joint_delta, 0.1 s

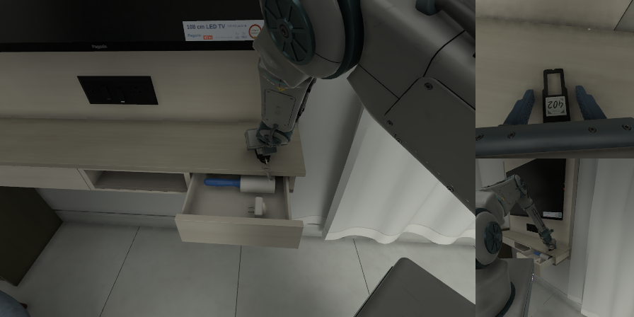R joints -91 60 -26 93 147 11 60, 295 646 762, 33 55 -76, 86 -51 0, 62. Torso joints 490. Camera -122 231 1229, 46 59 -66, 77 -64 -4

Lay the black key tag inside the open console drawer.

R496509492495490505517500 T501
